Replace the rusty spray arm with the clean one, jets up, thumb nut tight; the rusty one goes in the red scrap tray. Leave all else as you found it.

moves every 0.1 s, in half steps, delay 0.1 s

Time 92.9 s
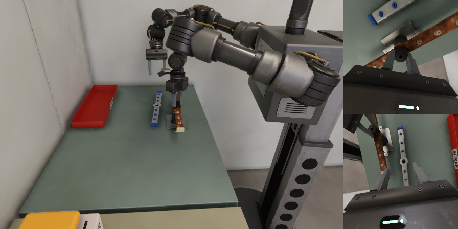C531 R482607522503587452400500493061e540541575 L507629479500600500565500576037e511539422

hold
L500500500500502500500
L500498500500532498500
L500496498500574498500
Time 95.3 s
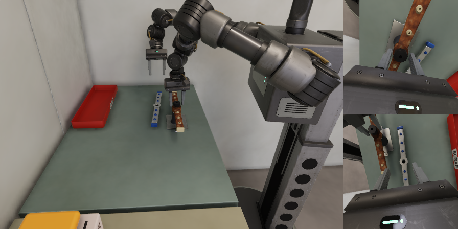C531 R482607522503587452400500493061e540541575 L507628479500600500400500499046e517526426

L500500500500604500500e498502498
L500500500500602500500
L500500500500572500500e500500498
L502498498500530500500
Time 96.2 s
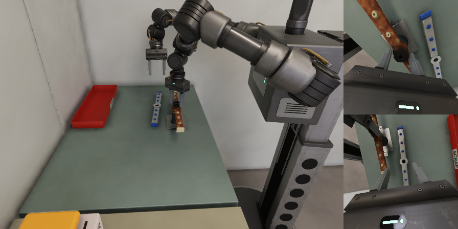C531 R482606522503587452400500493061e540541575 L507628479500600500424500565045e517526426

L500500500500500500462
L500500500500498500500
L500500500500468500500
L500500500500428500500
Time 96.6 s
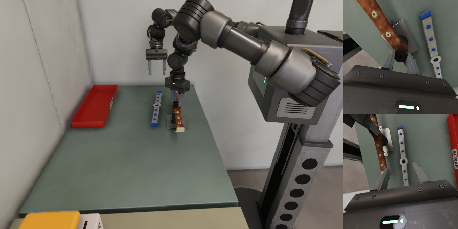C531 R482606522503587452400500493061e540541575 L507628479500600500422500562030e517527426

L500500500500404500500
L500500500500396500500
L500500500500396500500
L500500500500396500500
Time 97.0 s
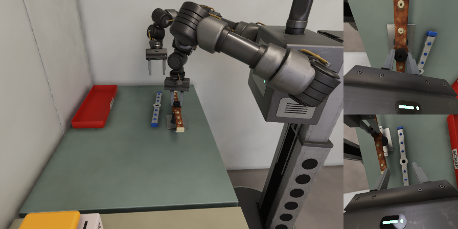C531 R482607522503587452400500493061e540541575 L507628479500600500400500506030e514531424

L500500500500398500500
L500500500500398500500
L500500500500396500500e492520497
L500500500500396500500e498506500
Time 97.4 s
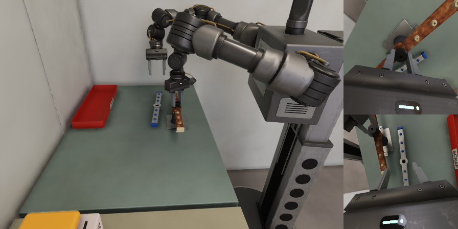C531 R482606522503587452400500493061e540541575 L507628479500600500433500426030e511538422

L500500500500398500500e500502502
L500500500498398500500e498506500
L500500500500396500500e500500500
L500500500500398500500e502498502
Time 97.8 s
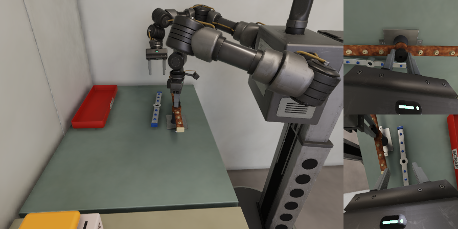C531 R482606522503587452400500493061e540541575 L507628479500600500504500400030e511538422

L500500500498398500500e502498502
L500500500498396500500e500502500
L500500500500396500500e502498502
L500500500500396500500e500498500
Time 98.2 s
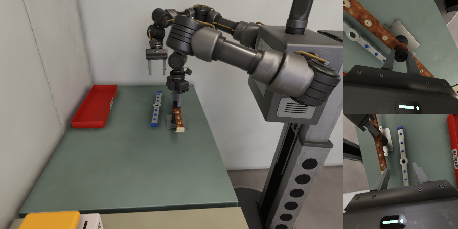C531 R482606522503587452400500493061e540541575 L507628480500600500566500425030e511538422

L500498500498396498500e502498502
L500498500498396498500e500500500
L500498500500398500500e500500500
L500498500500396500500e500500500
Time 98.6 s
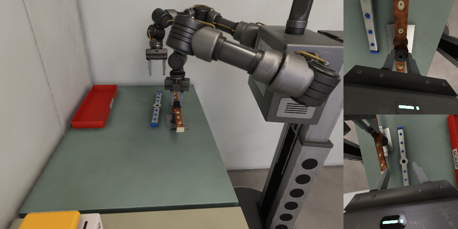C531 R482606522503587452400500493061e540541575 L507628480500600500600500504030e511538422

L500498500500396498500e502494500
L500496500500398498500
L500496500500426498500
L500498500500468498500
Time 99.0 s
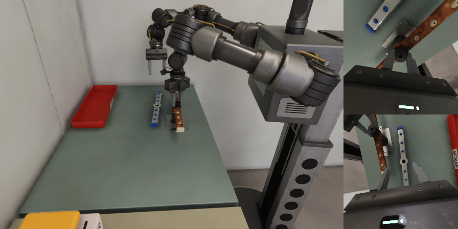C531 R482607522503587452400500493061e540541575 L507628480500600500570500571030e511539422

hold
hold
L500498500500502498516
hold
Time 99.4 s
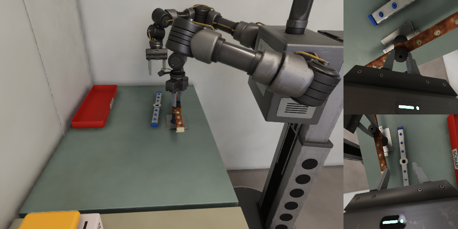C531 R482606522503587452400500493061e540541575 L507628480500600500565500576030e510540422

hold
hold
hold
L502500498500530500500
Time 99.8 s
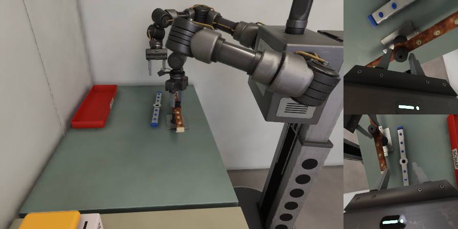C531 R482607522503587452400500493061e540541575 L507628480501600500565500576046e510540422

L500500498500574500500
L500500500500598500500e511472506
L500500500500602500500
L502500500500604500500
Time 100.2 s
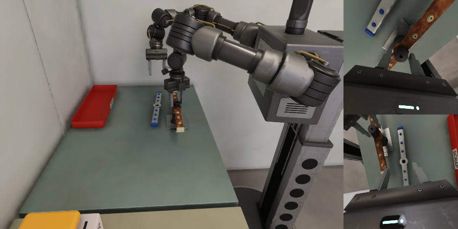C531 R482607522503587452400500493061e540541575 L507628479501600500595499530046e512535423

L502500500502604500500
L500500498502602500500e513472508
L498500498500602500500
L500500500500604500500
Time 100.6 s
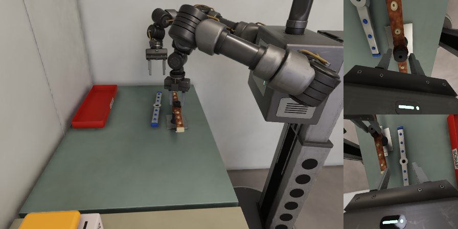C531 R482606522503587452400500493061e540541575 L507628479500600500593500463046e514531424

L502500500500604500500
L500500500500604500500
L498500500502604500500e506490503
L500500498502604500500e498502498
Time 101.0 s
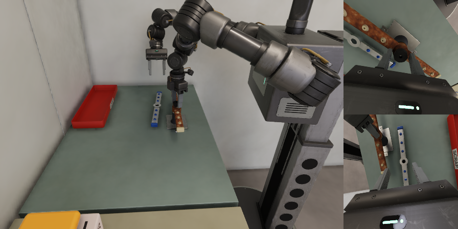C531 R482607522503587452400500493061e540541575 L507628479500600500530499405046e517526426

L500498498500602500500e498502498
L500498500500602500500e500500500
L500500502500602500500e498502500
L502500500500602500500
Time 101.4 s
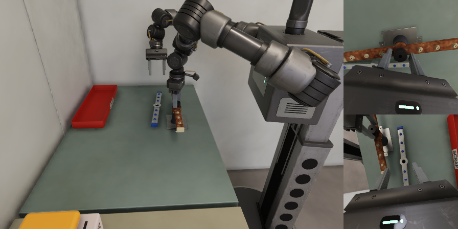C531 R482606522503587452400500493061e540541575 L507628479500600500453500412046e517526426

L500500500500602500500e498502498
L500500500500604500500
L500500500500602498500e500500498
L500500498500604498500e498500498
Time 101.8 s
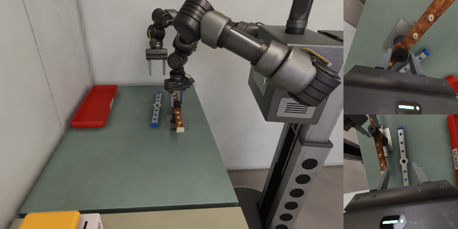C531 R482607522503587452400500493061e540541575 L507628480500600500405500470046e517526426

L502500498502604500500e498500498
L502500500502604500500e498500498
L500500500500604500500e502500502
L498498500500574500500
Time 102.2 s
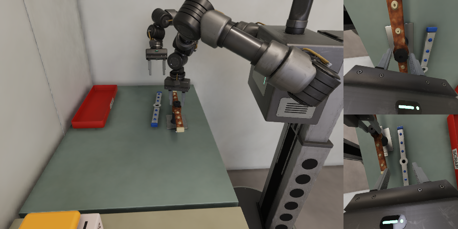C531 R482606522503587452400500493061e540541575 L507628479500600500412500547046e517526426

hold
L500500500500506500500
hold
L500500500500500500460
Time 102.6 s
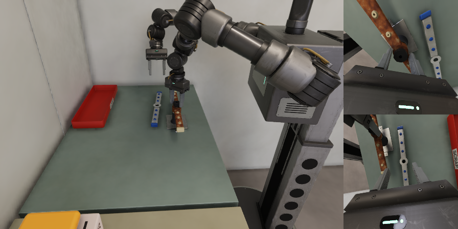C531 R482607522503587452400500493061e540541575 L507628480500600500425500566046e518525426

L500500500500498500460
L502500498500498500460
L502498498500500500465
L500498500500500500500
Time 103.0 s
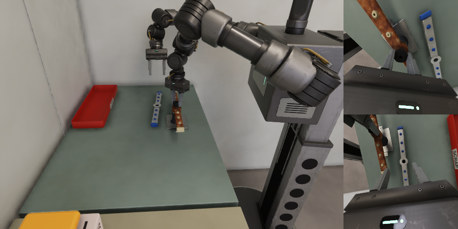C531 R482607522503587452400500493061e540541575 L507628479500600500424500565030e518525426

L500498500500470500500
L500498500500426500500
L500498500500402500500
L500498500500396500500
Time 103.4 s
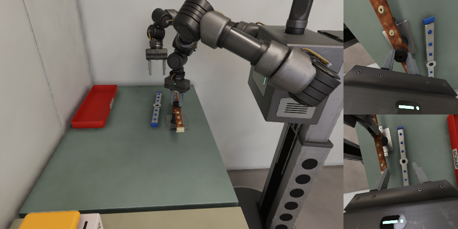C531 R482607522503587452400500493061e540541575 L507628479501600500406501535030e515529425

L500498500500396500500
L500498500500396500500
L500498500500398500500
L500498500498396500500
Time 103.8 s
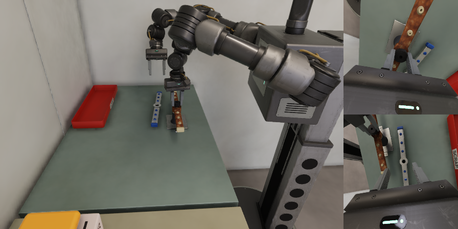C531 R482606522503587452400500493061e540541575 L507628479500600500409501458030e512535422

L500498500498396500500
L500498500498396500500e494516497
L500498500498398500500e502498502
L500498500498396500500
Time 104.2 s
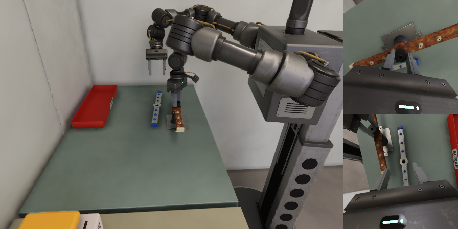C531 R482606522503587452400500493061e540541575 L507628479500600500457500410030e511538422

L500498500498396500500e502498502
L498498500498396498500e502496502
L498498500498398498500e504492503
L498498500498398500500
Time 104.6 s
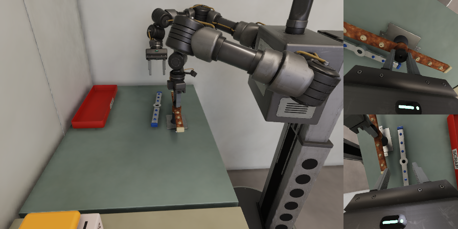C531 R482606522503587452400500493061e540541575 L507628480500600500534500406030e511538422

L500498500498398498500e502498502
L500496498500396498500e500498500
L500496498500398498500e502492500
L500496498498398498500
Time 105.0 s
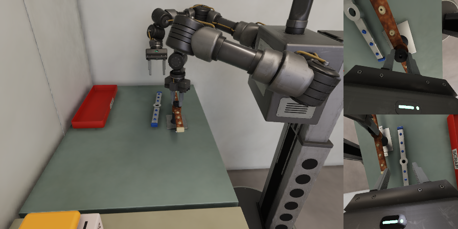C531 R482606522503587452400500493061e540541575 L507628480500600500590500457030e511538422

L500496498500396498500e502496502
L500496498500396498500
L500496498500396498500e500498500
L500494498500398498500e500496498
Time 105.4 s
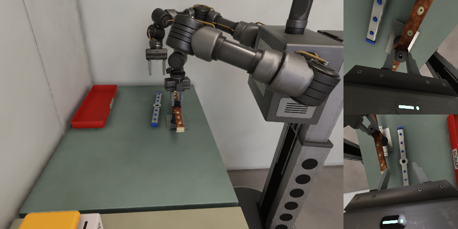C531 R482607522503587452400500493061e540541575 L507628480500600500591500542030e511538422

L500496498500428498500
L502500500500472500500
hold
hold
